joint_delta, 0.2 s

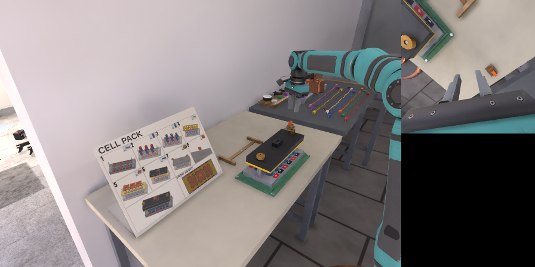R joints 31 9 88 1 83 78, 656 -360 167, 0 1 -100, 94 -33 0, 34. Base. Camera 93 638 605, 71 -53 -46, -62 -78 -5

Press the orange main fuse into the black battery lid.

R522558437499505374500 B500500500
